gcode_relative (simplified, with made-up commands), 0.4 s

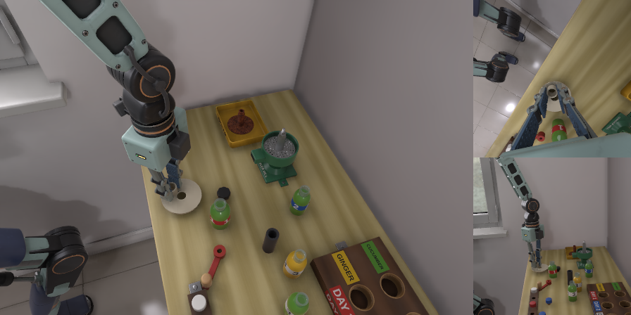R 455 -2 38, 0 -1 -100, 79 62 0, 23. Camera 393 -346 571, 32 52 -79, 88 -48 4

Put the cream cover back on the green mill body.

G91 G1 X2.2 Y0.1 Z84.5 A0.0 B0.0 C0.0 S0.0
